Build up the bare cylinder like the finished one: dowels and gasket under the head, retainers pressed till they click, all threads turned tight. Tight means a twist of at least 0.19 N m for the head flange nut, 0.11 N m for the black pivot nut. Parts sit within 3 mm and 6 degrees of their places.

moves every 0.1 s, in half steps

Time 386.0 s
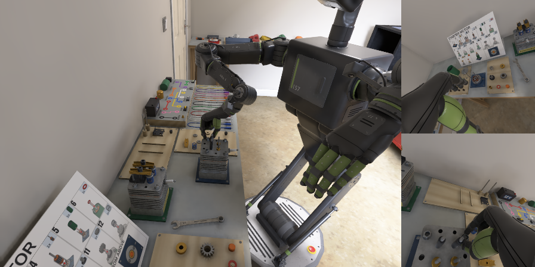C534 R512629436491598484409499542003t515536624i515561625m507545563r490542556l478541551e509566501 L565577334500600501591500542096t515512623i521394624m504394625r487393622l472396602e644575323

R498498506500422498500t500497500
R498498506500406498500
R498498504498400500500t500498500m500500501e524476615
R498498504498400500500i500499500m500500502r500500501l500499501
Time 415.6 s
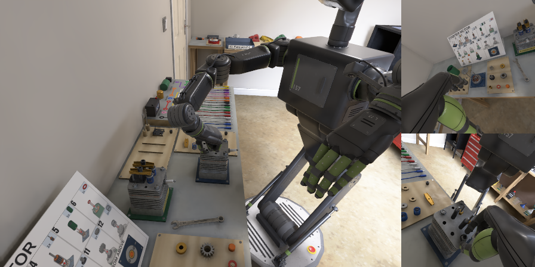C534 R510628416495599516593499536007t515531624i515564625m506541571r490540564l478539559e518568463 L565577334500600501591500542096t515512623i521394624m504394625r487393622l472396602e644575323

Rr500500502
hold
Rt500504500i501495500m500502502
R504500504
R504500504500500502500t500502500i500497500
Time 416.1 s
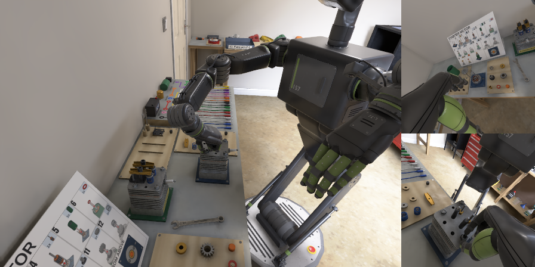C534 R510628416495599516593499536004t515533624i516561626m506543574r490540566l478539560e519568463 L565577334500600501591500542096t515512623i521394624m504394625r487393622l472396602e644575323

R502500504t500502499i500496498l501500499
R500500504500504500500t501508498i501492497m500500497r500500498l501500497
R500500504500528500500t501513495i502488495r500500497
R498498504498554500500m500500497e481502533
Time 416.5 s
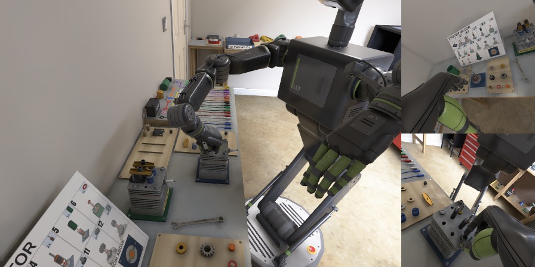C534 R510628416496598517596499528002t515535624i516559625m506544572r490540564l479539557e518569464 L565577334500600501591500542096t515512623i521394624m504394625r487393622l472396602e644575323

R496498504498578500500t502512496i502488496m500500497r500500497l501500497 Le498500500
R498496506498594500500m500500497r500500497
R498496506498602500500m500500497
R498498506498604500500m500500497r500500497l500500498e476504617
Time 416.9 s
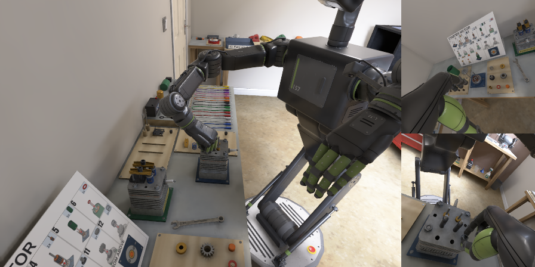C534 R510628416506599516593500464001t514535623i516559625m506544569r490540561l479539555e511569482 L565577334500600501591500542096t515512623i521394624m504394625r487393622l472396602e644575323

R498498506498606500500
R500498508498604500500m500500497r500501497l500501498e492486610
R502498508498602500500e499470602
R502498508498596500500m500500497l500501499e503460584
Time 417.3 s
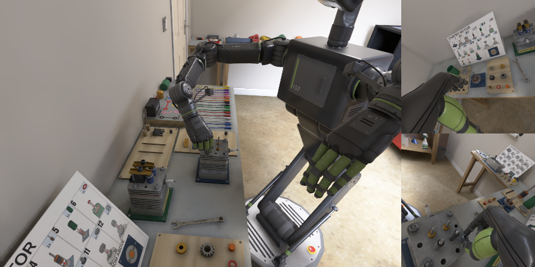C534 R510628416515599506541499409001t514536623i516559625m507544565r490541558l479540552e509566506 L565577334500600501591500542096t515512623i521394624m504394625r487393622l472396602e644575323

R502498508498584500500e506456554
R504498506498572500500t503511497m500501498r500501499l500501499e507444532
R504498504498548500500
hold
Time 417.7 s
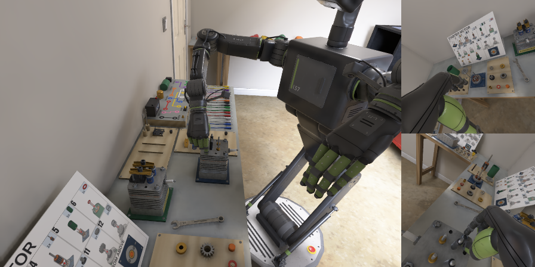C534 R510628417517599496490498401002t514536623i516559625m507545563r490541557l478541551e511556514 L565577334500600501591500542096t515512623i521394624m504394625r487393622l472396602e644575323

Rr499501499l500501499
hold
Rt504510497i502489497
R504498504500496500500t502505499i501495499
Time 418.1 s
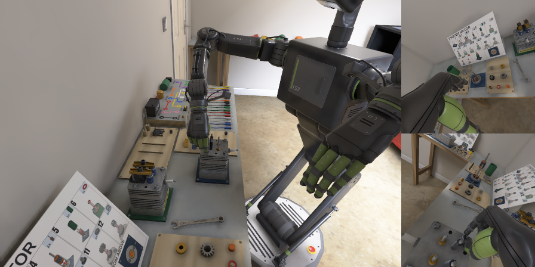C534 R510628417516599496488498401002t514536624i516559625m507545563r490542556l478542551e511555514 L565577334500600501591500542096t515512623i521394624m504394625r487393622l472396602e644575323

R504498502500490500500t500499500i500501500r501499501l500499501
R502498502500472500500t500497500i500502500
R502498500500448500500
R500500500500426500500
